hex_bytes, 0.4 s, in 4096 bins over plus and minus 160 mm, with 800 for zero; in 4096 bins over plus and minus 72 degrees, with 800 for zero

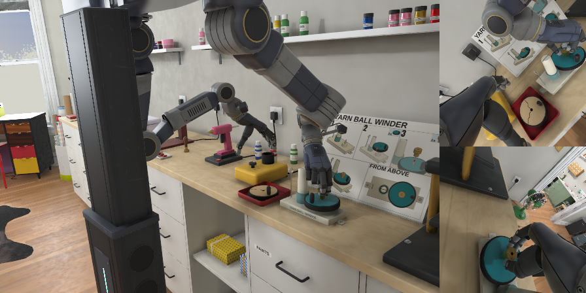R 291 435 1019, 0 100 0, 0 0 -100, 19, tips 15 29 125, 24 63 125, 6 64 125, -10 43 56, -22 42 51. L 106 339 1168, -2 100 -1, -93 -2 -37, 96, tips 15 21 118, 21 -115 119, 4 -115 120, -13 -116 117, -28 -112 96. Base. Camera 522, -2 26 97, 100 6 0

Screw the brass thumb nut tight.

8087EE7FC8117FF967F4D800800800800800800800800800800800800800800800800800800800800800000800800800800800800800800800800800800800800800800800800
